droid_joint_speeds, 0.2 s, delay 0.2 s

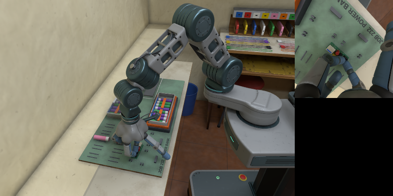R joints 30 -63 31 102 0 47 -39, 540 129 36, 0 0 -100, 32 95 0, 0, tips 0 -9 157, 126 0 136, 0 8 156, -20 0 125. Torso joints 562. Base. Camera 458 687 686, 4 -81 -59, -100 -2 -3

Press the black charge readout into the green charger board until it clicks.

[0.00, 0.00, 0.05, 0.01, 0.00, -0.08, 0.00, 1.00, 0.000, 0.012, -0.004, 0.000, 0.000, 0.000, 0.000, -0.005, -0.004, 0.000, 0.000, 0.000, -0.001, 0.000, 0.000, 0.00]
